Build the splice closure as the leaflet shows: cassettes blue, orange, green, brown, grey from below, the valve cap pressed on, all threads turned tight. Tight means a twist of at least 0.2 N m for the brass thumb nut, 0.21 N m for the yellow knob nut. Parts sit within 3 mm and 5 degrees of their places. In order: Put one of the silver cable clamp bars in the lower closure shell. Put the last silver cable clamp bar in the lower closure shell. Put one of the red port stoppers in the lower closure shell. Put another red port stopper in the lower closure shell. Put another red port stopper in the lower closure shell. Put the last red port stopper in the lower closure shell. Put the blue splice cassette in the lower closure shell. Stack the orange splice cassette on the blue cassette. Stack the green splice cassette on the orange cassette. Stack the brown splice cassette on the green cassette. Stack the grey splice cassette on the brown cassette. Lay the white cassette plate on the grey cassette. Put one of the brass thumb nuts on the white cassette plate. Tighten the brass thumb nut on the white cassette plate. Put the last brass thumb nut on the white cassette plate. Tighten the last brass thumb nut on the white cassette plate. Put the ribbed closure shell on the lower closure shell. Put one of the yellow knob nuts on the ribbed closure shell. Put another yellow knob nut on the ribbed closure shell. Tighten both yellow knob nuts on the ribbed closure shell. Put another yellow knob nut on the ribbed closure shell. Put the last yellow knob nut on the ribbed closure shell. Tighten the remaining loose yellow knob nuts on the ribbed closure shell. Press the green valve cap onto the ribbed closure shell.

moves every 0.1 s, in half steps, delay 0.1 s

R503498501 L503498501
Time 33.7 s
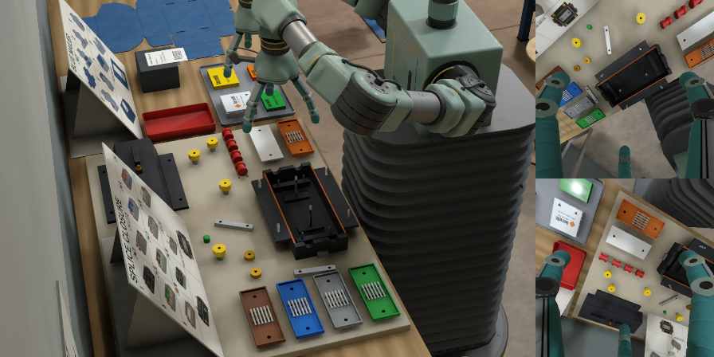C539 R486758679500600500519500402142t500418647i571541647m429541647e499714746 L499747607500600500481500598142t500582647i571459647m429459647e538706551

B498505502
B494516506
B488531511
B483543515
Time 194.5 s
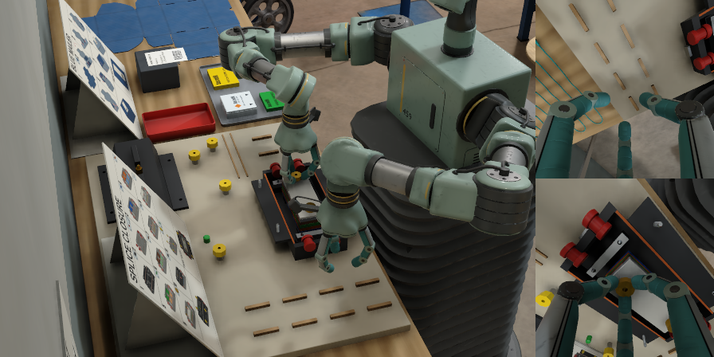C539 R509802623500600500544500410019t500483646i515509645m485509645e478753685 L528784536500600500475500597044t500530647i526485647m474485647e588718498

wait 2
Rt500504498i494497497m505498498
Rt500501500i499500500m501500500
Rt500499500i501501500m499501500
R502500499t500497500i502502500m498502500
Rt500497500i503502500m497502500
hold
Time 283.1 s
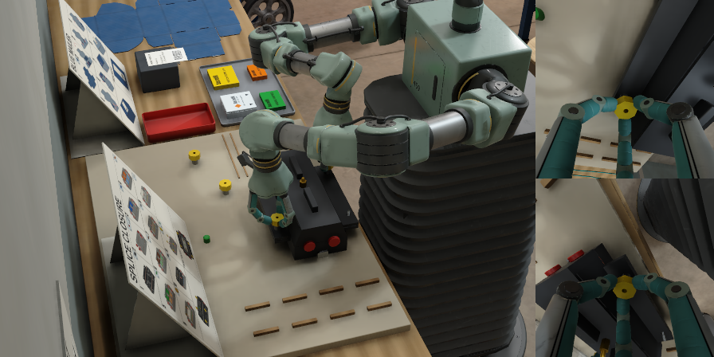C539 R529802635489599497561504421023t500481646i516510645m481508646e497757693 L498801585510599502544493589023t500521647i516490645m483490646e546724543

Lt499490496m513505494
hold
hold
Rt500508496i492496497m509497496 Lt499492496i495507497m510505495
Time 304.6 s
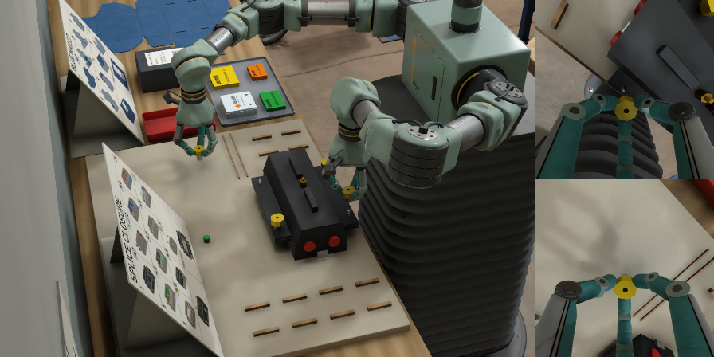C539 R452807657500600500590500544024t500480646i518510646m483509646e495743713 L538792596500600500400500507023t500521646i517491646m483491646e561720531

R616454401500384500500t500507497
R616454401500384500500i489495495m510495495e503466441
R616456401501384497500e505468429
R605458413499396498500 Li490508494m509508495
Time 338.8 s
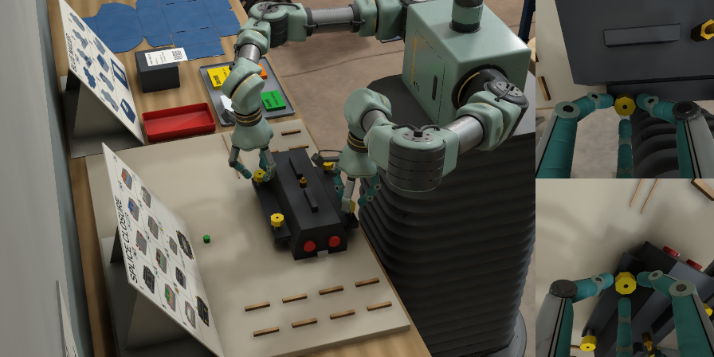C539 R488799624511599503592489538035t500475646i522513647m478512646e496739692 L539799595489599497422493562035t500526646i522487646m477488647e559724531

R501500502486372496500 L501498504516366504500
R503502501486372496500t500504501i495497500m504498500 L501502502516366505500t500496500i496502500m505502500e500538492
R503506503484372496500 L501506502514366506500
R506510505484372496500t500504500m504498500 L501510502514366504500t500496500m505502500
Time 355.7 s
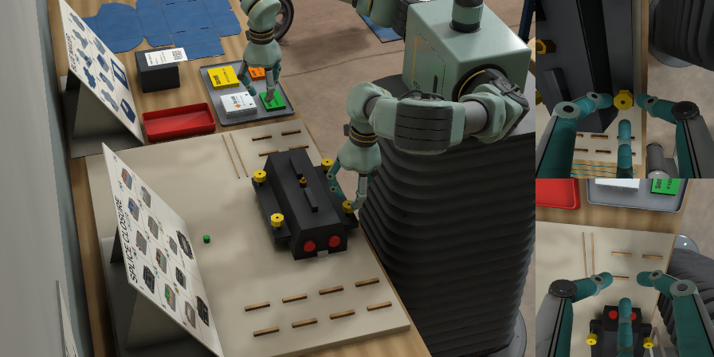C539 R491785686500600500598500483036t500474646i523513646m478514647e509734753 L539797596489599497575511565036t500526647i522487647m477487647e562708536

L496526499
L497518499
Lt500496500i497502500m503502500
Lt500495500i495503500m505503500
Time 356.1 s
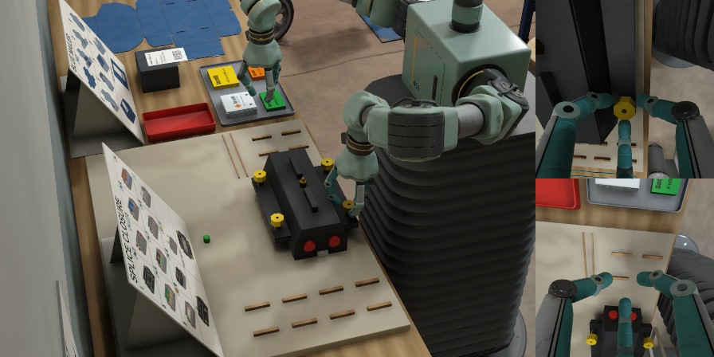C539 R491785686500600500599500483036t500474646i523513646m478514647e509734753 L538802595489599497575510565036t500526647i522487647m477487647e559711536

Lt500495500
Lt500495500i495503500m505503500
Lt500496499i495503498m505503498
Lt500489495i487508493m513507493
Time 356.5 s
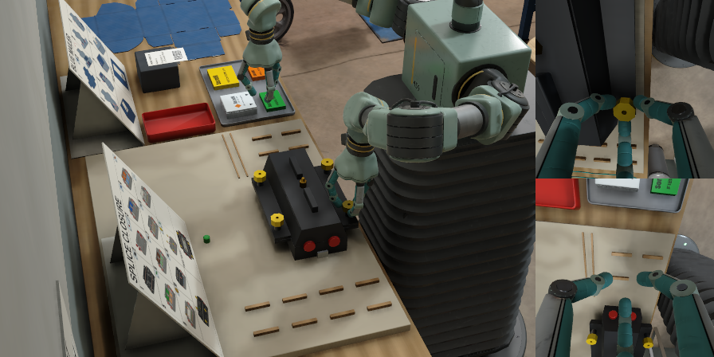C539 R491785686500600500598500483036t500474646i523513646m478514647e509734754 L538802596489599497575510565025t500521647i518490647m482490647e559712536

L502498499498504501500t500485492i481511488m519511488
L502498499494542500500t500487493i483509490m516509490e497482511
L502496499489586497500t500488494i485508492m515509492
L502496499486620496500t500484492i482511489m519510489
L501496497486628496500t500479489i478517485m527511484e502484508
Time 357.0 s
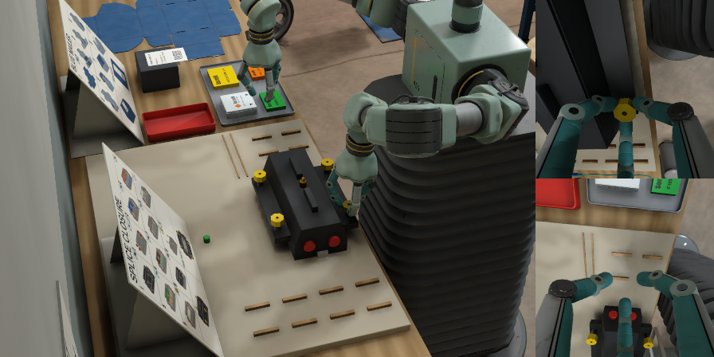C539 R491785686500600500598500483036t500474646i523513646m478514647e509734754 L538802596489599496592512538023t500520646i515487646m481494646e559708539

L502496499491594497500t500482491i482519486m525505486
Lt500481490i483524484m529502485
L500494500498516501500t500479489i484529483m531500484
Lt500480489i485530483m531498484
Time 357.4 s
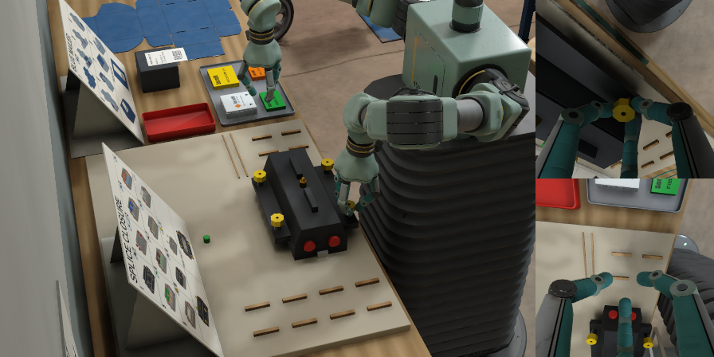C539 R491785686500600500599500483036t500474646i523513646m478514647e509734753 L538802595490599497599510489022t500518645i510483645m481500645e559707539

Li486531483m531497485
Lt500484492i488526487m526498488
Lt500494497i494508496m510499496
Lt500501500i500499500m499500500
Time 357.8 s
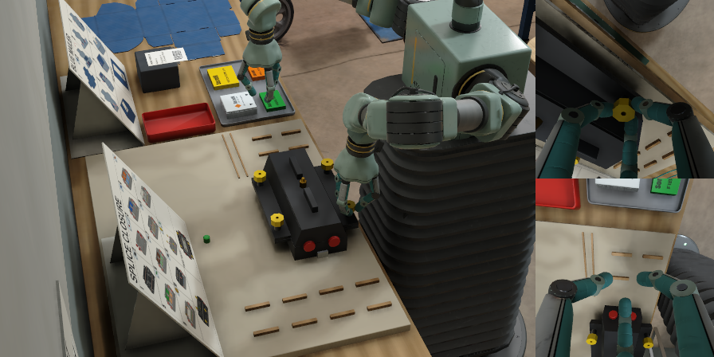C539 R491785686500600500598500483036t500474646i523513646m478514647e509734753 L538802595490599497599510488022t500518645i510483645m481500645e559707539

Lt500502500i502499500m498499500
Lt500503500i503499500m498498500
Lt500503500i504499500m498497500
Lm498497500
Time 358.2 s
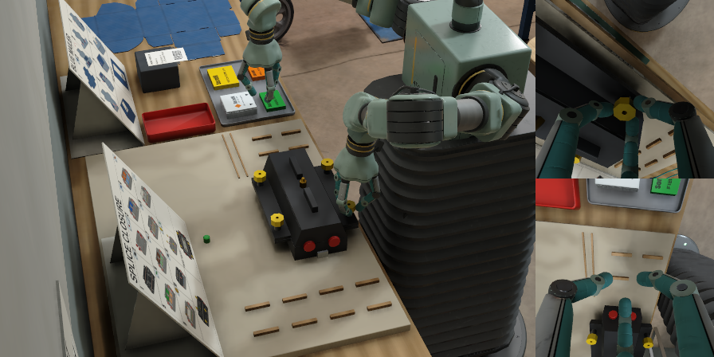C539 R491785686500600500598500483036t500474646i523513646m478514647e509734753 L538802595489599497599511487028t500522646i512482645m478500645e559707539

hold
Li503500500m499497500
Lt500501500i505503501m500494501
L504496501t500502500i506504501m500493501
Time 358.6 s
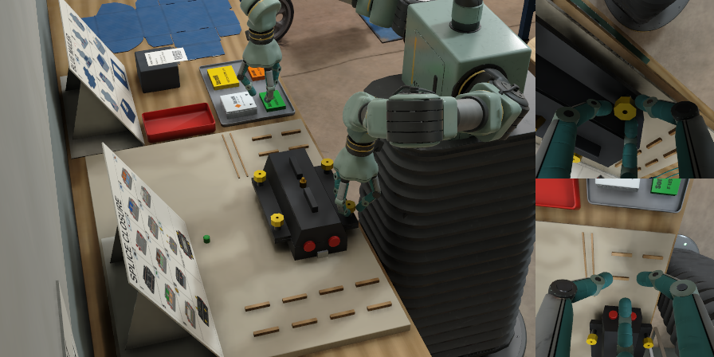C539 R491785686500600500598500483036t500474646i523513646m478514647e509734753 L538802595489599497599511487032t500524646i515481645m476497645e559706539

L506478500i506504501m500493501
L504456501500498500500t500502501i504503501m500495501
L477442499500490500500
L438442496499480498500t500498501i499503501m502499501
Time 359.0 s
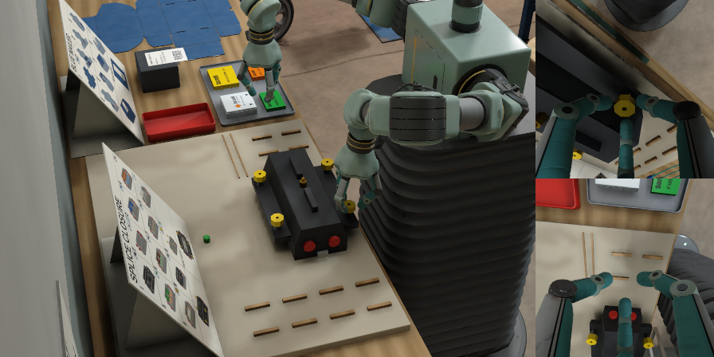C539 R491785686500600500598500483036t500474646i523513646m478514647e509734754 L538799595489599497599511487035t500526646i521485646m477489646e561704539

L395450493501468496500t500495499i494505498m507503498
L365458491503460495500t500497500i498502500m502500500
L348470490503454495500t500494498i493504497m507504497
L343480488503454497500t500500501i501499501m499499501
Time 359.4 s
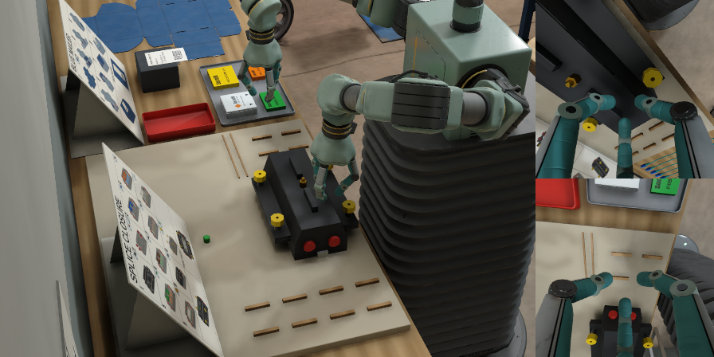C539 R491785686500600500598500483036t500474646i523513646m478514647e509734753 L519789594492600496599508507028t500523646i519489646m481489646e558701544

L343492486503452497500
L345504485503452497500
L349524486503452497500t500501500
L356546488504452499500
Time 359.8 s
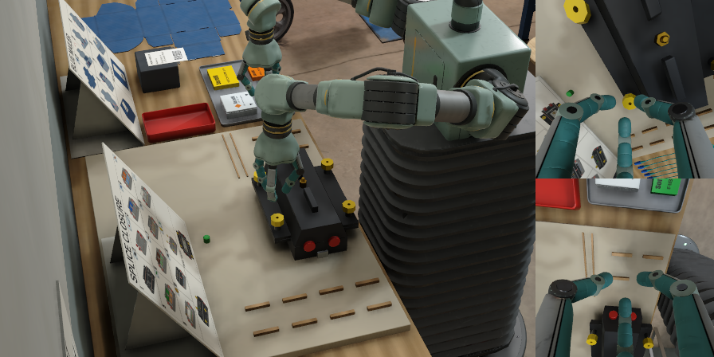C539 R491785686500600500598500483036t500474646i523513646m478514647e509734754 L491788592497600496593504537029t500523647i519489647m480489646e544708555

L369568488504454499500
L383580488504456501500
L404580488503462501500
L424568490503468501500
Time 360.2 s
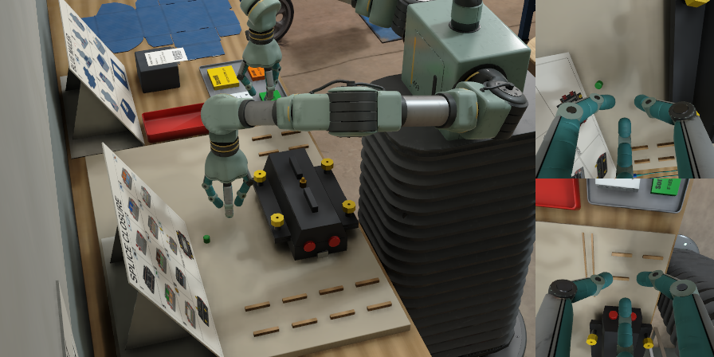C539 R491785686500600500598500483036t500474646i523513646m478514647e509734754 L467800590500600499579500561030t500523647i519488647m480488646e531725569

L450546493501480502500
L476524497
L495506497499496503500
hold
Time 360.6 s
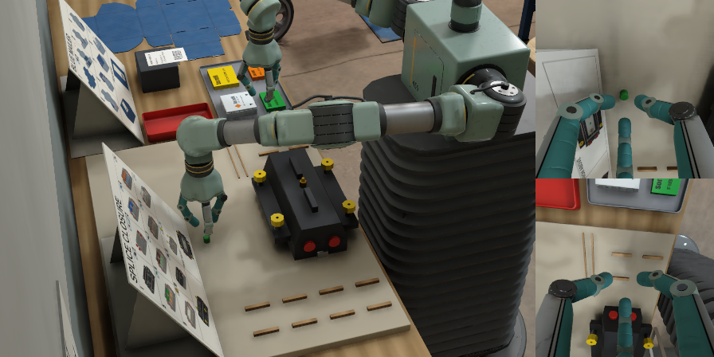C539 R491785686500600500598500483036t500474646i523513646m478514647e509734754 L458808589500600500571500570030t500523647i519488647m480488646e527734577

hold
L504502499
L506520498
L508540498
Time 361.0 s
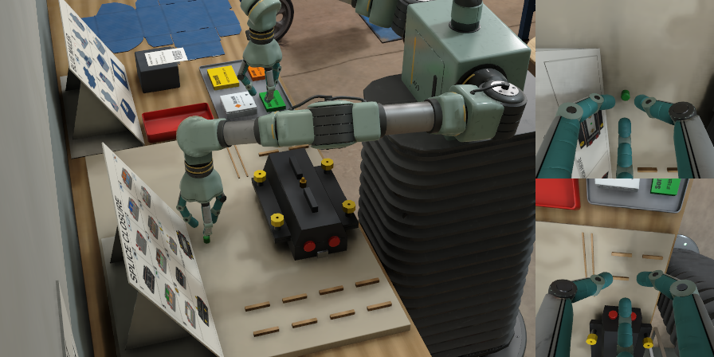C539 R491785686500600500598500483036t500474646i523513646m478514647e509734754 L458809589500600500571500571030t500523647i519488647m480488646e526735577

L510550497
L508544498t500496500i496502500m503502500
L506528498t500489500i491506500m509506500
Lt500496498i495503498m504503498
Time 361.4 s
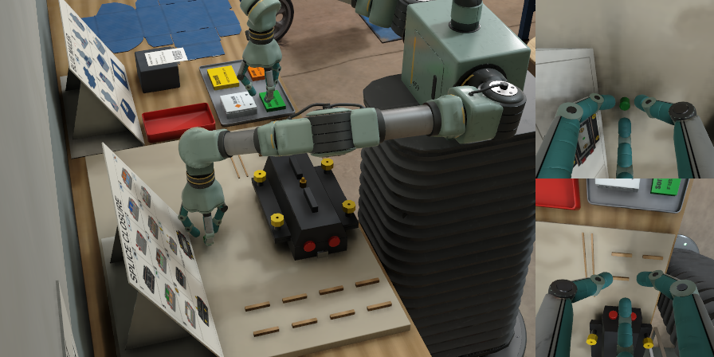C539 R491785686500600500598500483036t500474646i523513646m478514647e509734754 L458817589500600500571500571026t500521647i518489647m481489647e526740576

Lt500498500i498502500m502501500
Lt500499500i499501500m501500500
Lt500494499i494503498m505503498
Lt500498500i498501500m502501500
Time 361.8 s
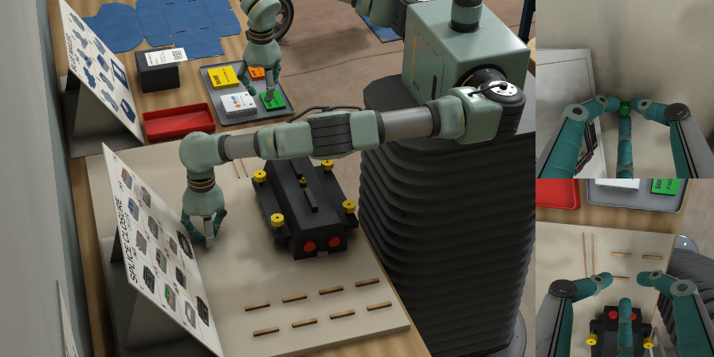C539 R491785686500600500599500483036t500474646i523513646m478514647e509734754 L458818589500600499571501571016t500516646i514492647m485492646e526740577

Lt500499500
Lt500498499i496502498m504502499
Lt500493497i491505495m509505496
Lt500491495i488507493m511506493
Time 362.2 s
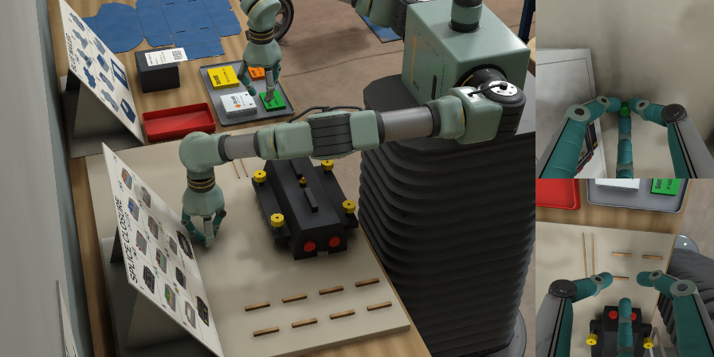C539 R491785686500600500598500483036t500474646i523513646m478514647e509734754 L458818589500600499571501571012t500514646i512493646m487493646e526740577

hold
Lt500492496i490506494m510506494
Lt500493497
hold
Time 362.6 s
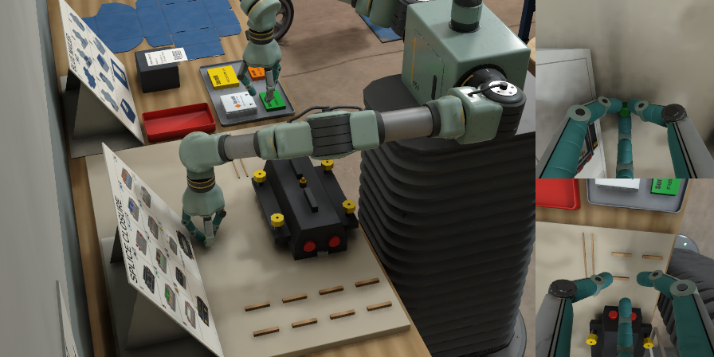C539 R491785686500600500598500483036t500474646i523513646m478514647e509734754 L458818589500600499571501571010t500513645i511494645m488493645e526740576

L506488500
L509476501
L528456508
L551440516
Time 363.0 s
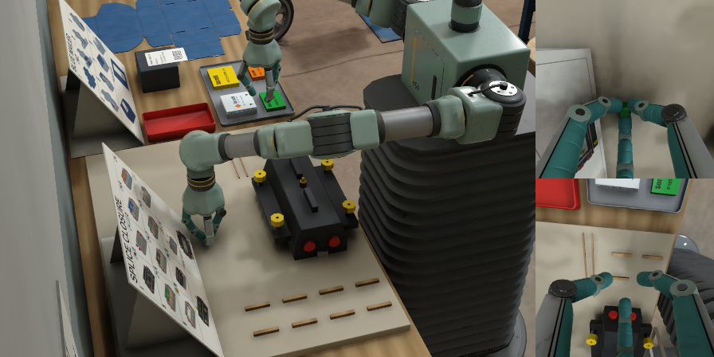C539 R491785686500600500598500483036t500474646i523513646m478514647e509734754 L458816589500600499571501571010t500513646i511494645m488493645e526739576

L579430526
L600428534502502499500
L615432542e548412445
L623436546
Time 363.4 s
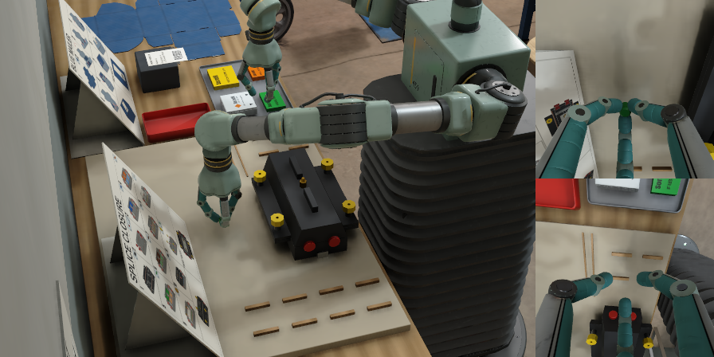C539 R491785686500600500599500483036t500474646i523513646m478514647e509734754 L472804594499600500571501570010t500513646i511494645m488493645e535721563

L627440547
L629444546
L627446547
L625448545
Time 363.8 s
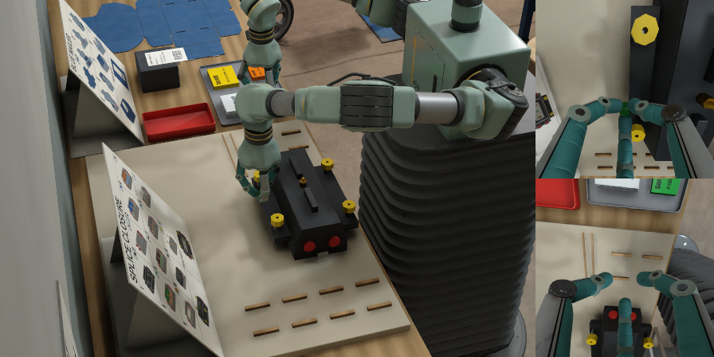C539 R491785686500600500598500483036t500474646i523513646m478514647e509734754 L495794603499600500572501570010t500513646i511494645m488494645e544707556

L606456538
L582466529
L549480516
L523490507
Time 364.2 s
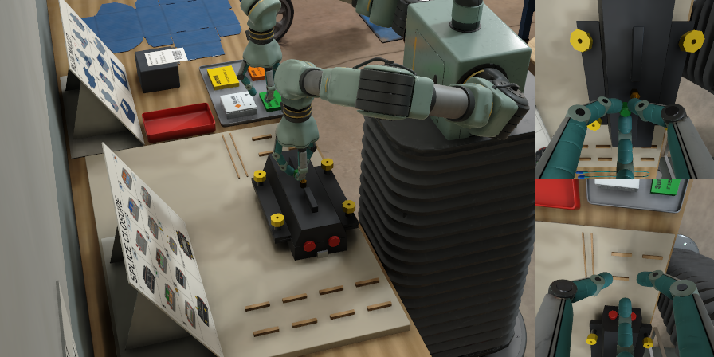C539 R491785686500600500598500483036t500474646i523513646m478514647e509734754 L512787609499600500572501570010t500513646i511494645m488494645e549701555

hold
hold
hold
hold
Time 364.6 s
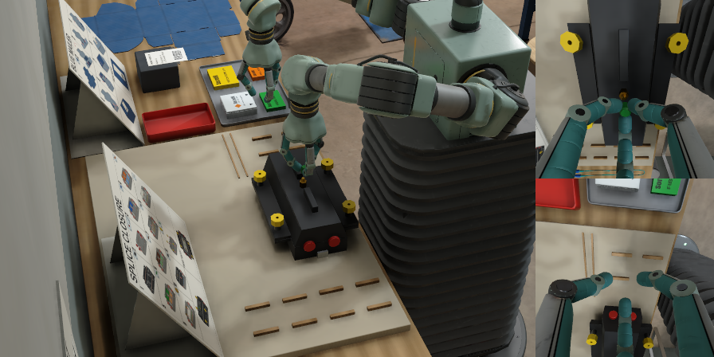C539 R491785686500600500598500483036t500474646i523513646m478514647e509734754 L514786610500600500571500570010t500513646i511494645m488494645e549701555

hold
L502498499t500492496i491506495m510505495
L500498500
hold
hold
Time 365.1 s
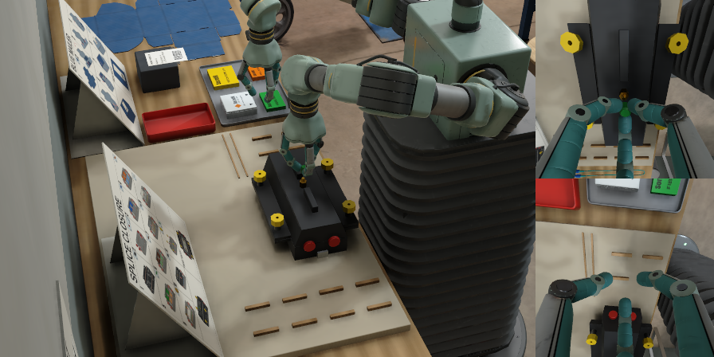C539 R491785686500600500598500483036t500474646i523513646m478514647e509734754 L513786610500600500571500570010t500513646i511494645m488493645e549701555

hold
L502508499
L501518502
L501524502
L500520500500496500500
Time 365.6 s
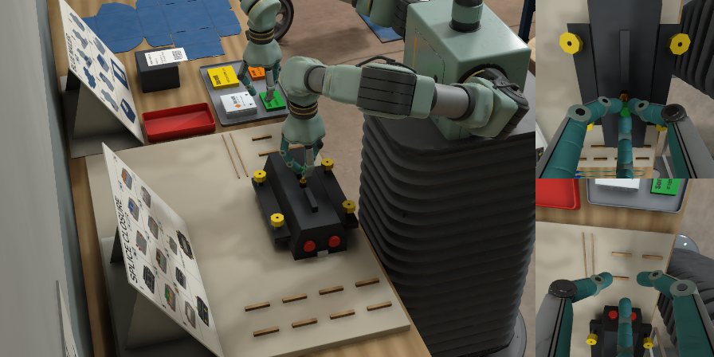C539 R491785686500600500598500483036t500474646i523513646m478514647e509734754 L513788610500600500572500570010t500513646i511494645m488493645e548702555

L502514499500472500500
L504508499501444502500e495502506
L504504499501424502500
L506500498501416502500
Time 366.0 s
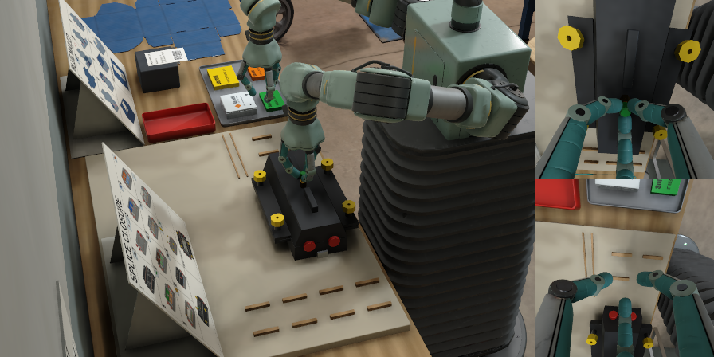C539 R491785686500600500598500483036t500474646i523513646m478514647e509734754 L513791610500600500560500580010t500513646i511494645m488493645e547704555

L504500499500416500500
L502498499500416500500
L500498500500416500500
L499498498500416500500
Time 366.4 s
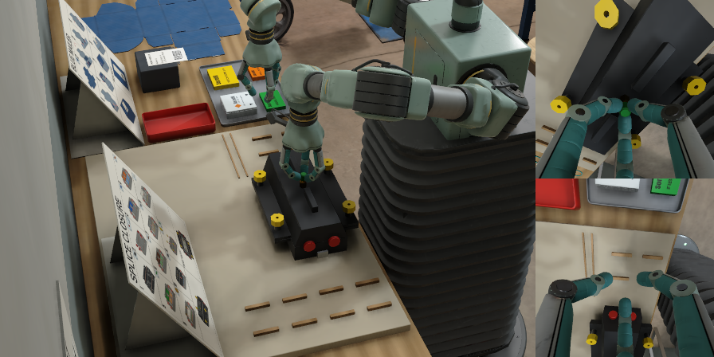C539 R491785686500600500598500483036t500474646i523513646m478514647e509734754 L513791610500600500506500600010t500513646i511494645m488493645e547703555

L503500495500416500500
L505500494500420500500
L505500496500446500500
L504500499500474500500
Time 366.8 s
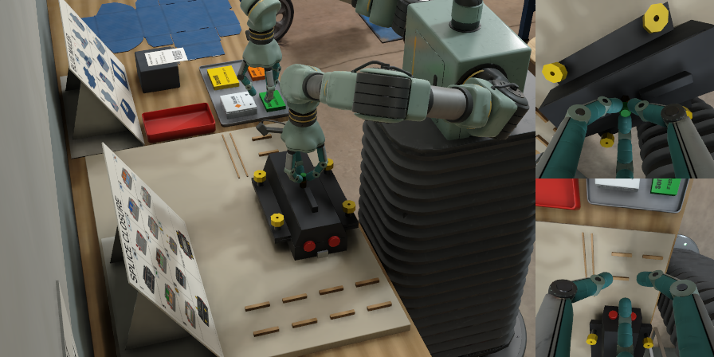C539 R491785686500600500598500483036t500474646i523513646m478514647e509734754 L513792610500600500462500593010t500513646i511494645m488493645e547704555

hold
hold
hold
Lt500489494i487506493m513507493
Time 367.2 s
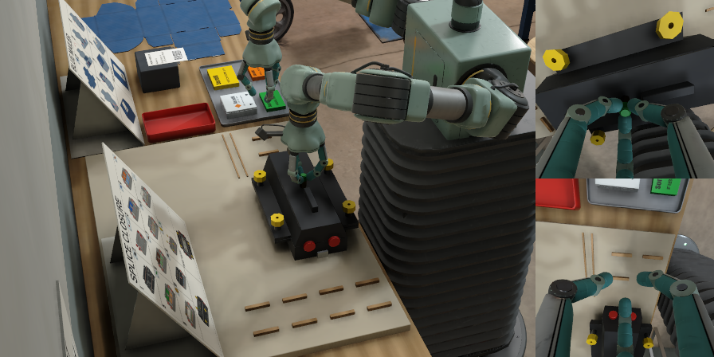C539 R491785686500600500598500483036t500474646i523513646m478514647e509734754 L513792610500600500452500587010t500513646i511494645m488493645e547704555

Lt500481489i478512485m522513485
L504500499t500477485i472515478m527516479
L504504499t500477485m528516478
L504506499e497502505
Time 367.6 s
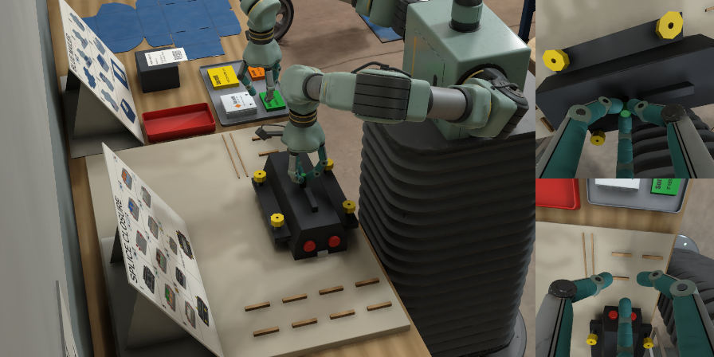C539 R491785686500600500598500483036t500474646i523513646m478514647e509734754 L513792610500600500452500588008t500512645i510495645m488494645e547704555

L504508499
L504508499
L504510499
L504512499
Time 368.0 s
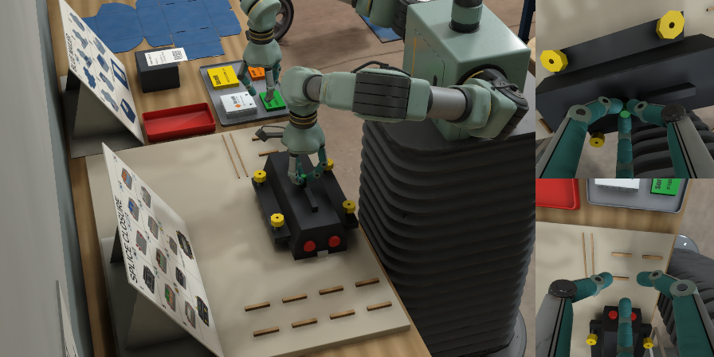C539 R491785686500600500598500483036t500474646i523513646m478514647e509734754 L513793610500600500452500588008t500511644i510495645m489493645e546704555

hold
hold
L506502498
L506496498
L506492498
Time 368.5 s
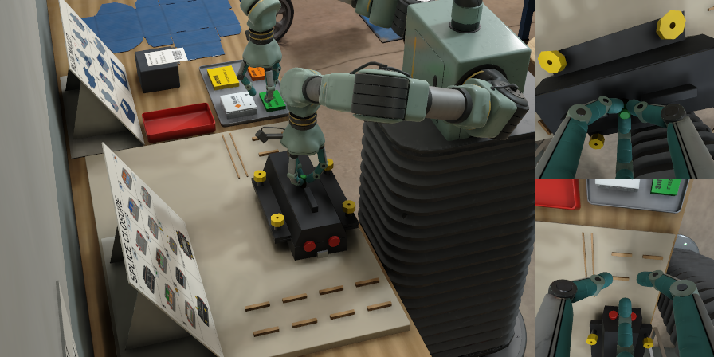C539 R491785686500600500598500483036t500474646i523513646m478514647e509734753 L513794610500600500452500588007t500511644i510495644m489493644e546705556

L506488498
L506488498
hold
Lt500478486i472513478m527517478
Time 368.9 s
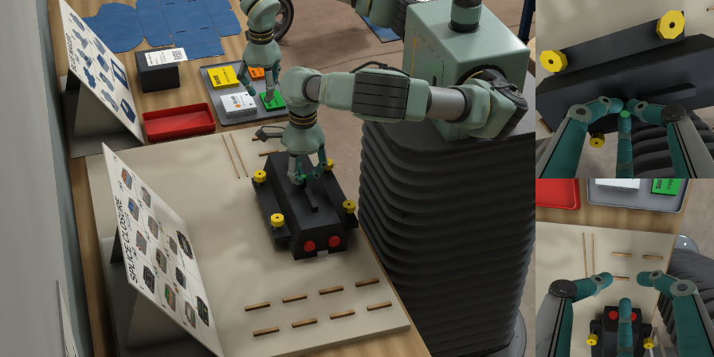C539 R491785686500600500598500483036t500474646i523513646m478514647e509734754 L513793610500600500452500588008t500512645i510495645m489493645e546704556

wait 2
Lt500488494i484507491m515509491
Lt500499500i500501500m501500500
L504492499t500501500i501499500m499499500
Lt500502499i502499499m498499499
Lt500502499i502498499m497498499
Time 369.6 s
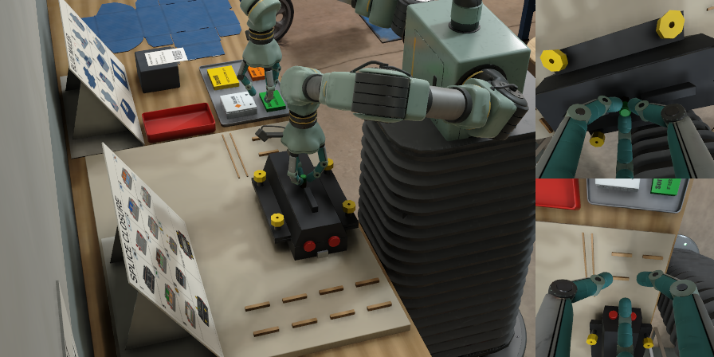C539 R491785686500600500598500483036t500474646i523513646m478514647e509734754 L513793610500600500452500588012t500514646i513495646m488493646e547704555

Lm498499500
hold
hold
L502488499t500502501i502498501m499499501
L504468499t500503501i503498501m498499501
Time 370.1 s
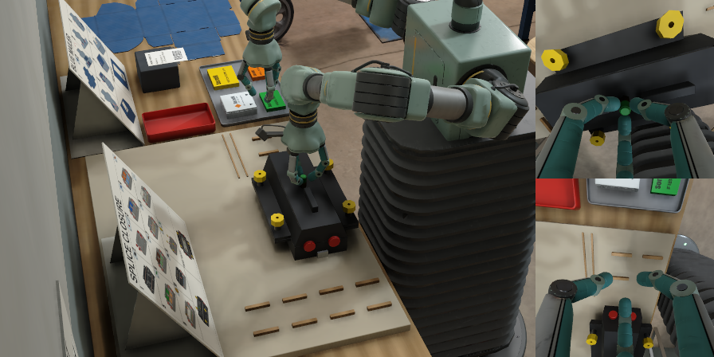C539 R491785686500600500599500483036t500474646i523513646m478514647e509734754 L513792610500600500452500588017t500516645i514493645m485491645e547704555

L507456483t500504501i503498501m498499501
L514458456t500503501i502498501m498499501
L520470421
L527482389500498500500
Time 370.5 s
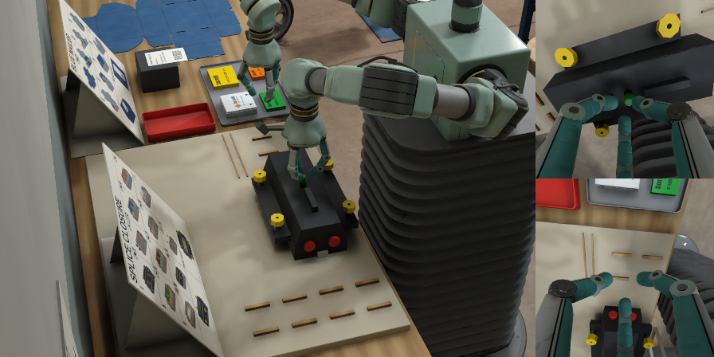C539 R491785686500600500598500483036t500474646i523513646m478514647e509734754 L514786606500600500452500588023t500520646i517490646m483490646e553700550

L531492371
L534494366
L532496379e577526424
L525496404e563528439
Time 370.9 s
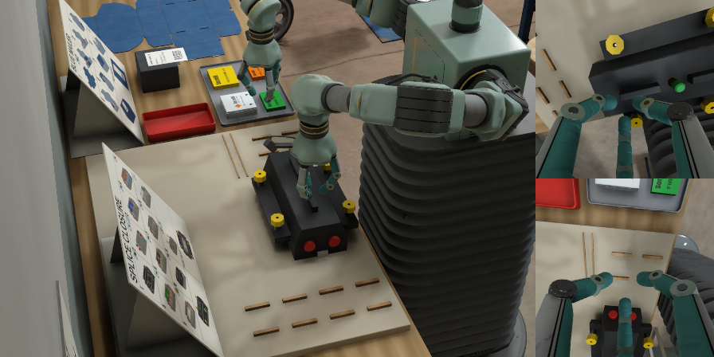C539 R491785686500600500599500483036t500474646i523513646m478514647e509734754 L518785586500600500451500587024t500520647i517490647m483490647e565702538

L518498438
L510498470
hold
hold
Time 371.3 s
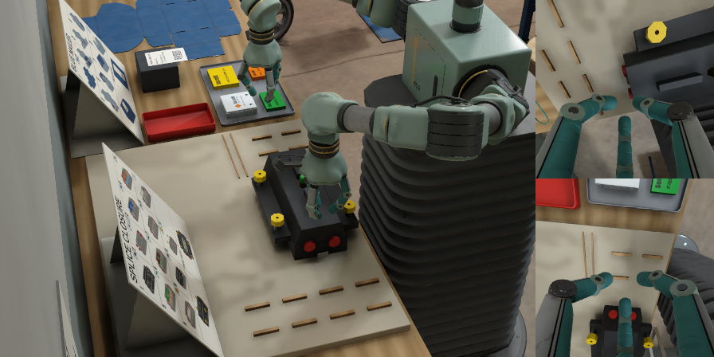C539 R491785686500600500598500483036t500474646i523513646m478514647e509734754 L522784572500600500451500587024t500520647i517490647m483490647e574706529

hold
hold
hold
hold
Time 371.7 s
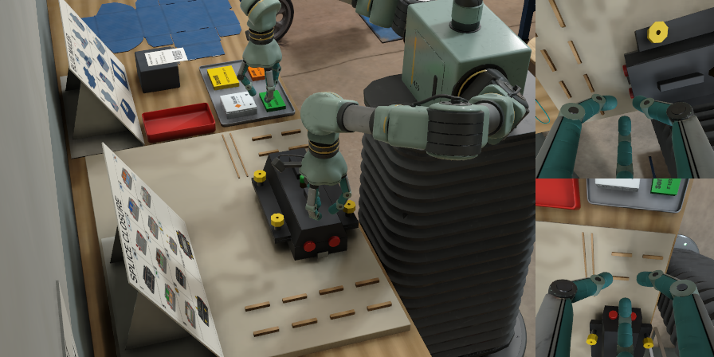C539 R491785686500600500598500483036t500474646i523513646m478514647e509734754 L522784573500600500451500587024t500520647i517490647m483490647e574705529

hold
hold
hold
hold
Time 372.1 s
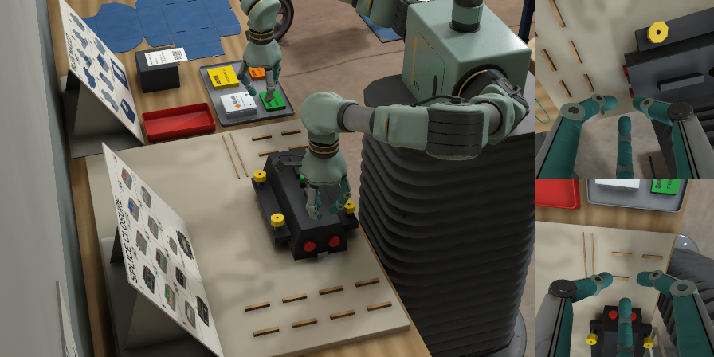C539 R491785686500600500599500483036t500474646i523513646m478514647e509734754 L522784573500600500451500587024t500520647i517490647m483490647e574705529

hold
hold
hold
hold
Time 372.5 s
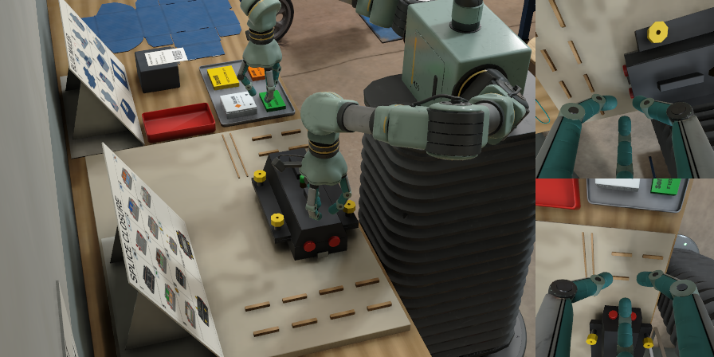C539 R491785686500600500598500483036t500474646i523513646m478514647e509734754 L522784573500600500451500587024t500520647i517490647m483490647e574705529

done
